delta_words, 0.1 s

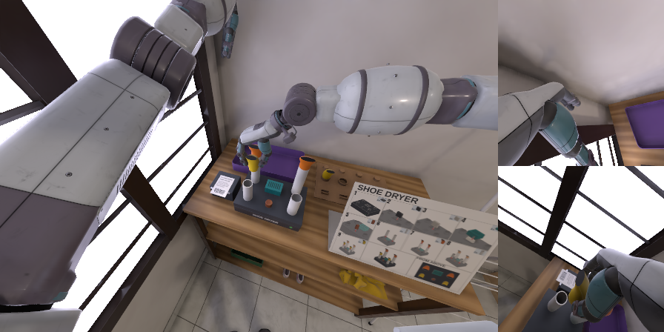R 17 419 429, 1 100 0, -93 1 36, 33, tips 22 29 153, 34 83 155, 9 84 154. L -90 162 788, -21 94 -27, 9 -26 -96, 119, tips 21 14 152, 30 -130 154, 6 -130 154. Base. Camera 712, 0 72 69, 100 0 0

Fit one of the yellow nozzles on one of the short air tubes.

R left 18 down 42 near 1 tipaway 0 close 15t501518496i499492498m499492497 L right 1 down 1t500500500 B500500500
